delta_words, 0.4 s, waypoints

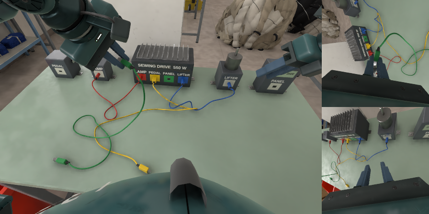R 287 253 351, -38 82 42, 92 31 23, 30. L -95 202 331, 28 82 50, -55 56 -62, 11. Base. Head 7 48. Camera 1274, 0 74 67, 100 0 0

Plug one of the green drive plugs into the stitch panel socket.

R left 70 up 4 near 5 tipnear 8 ccw 14 tipleft 19 L right 146 down 52 away 15 tipaway 3 cw 13 tipright 9 close 11 B500500500
